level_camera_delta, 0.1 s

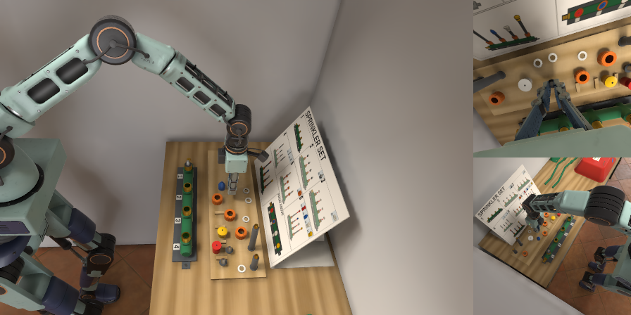R 50 849 679, 0 100 0, 8 0 -100, 11. Base. Camera 912, 6 72 69, 100 -8 0

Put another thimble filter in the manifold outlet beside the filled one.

R466472498500500500489 B500500500
